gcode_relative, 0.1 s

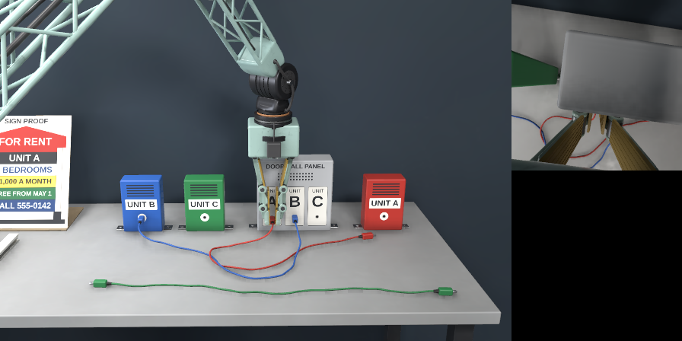R 900 -69 60, 4 3 -100, 57 -82 0, 13. Base. Camera -195 -757 584, 79 53 -30, 56 -83 0

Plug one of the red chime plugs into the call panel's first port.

G91 G1 X2.0 Y1.1 Z0.2 A0.0 B0.0 C0.0 S0.0
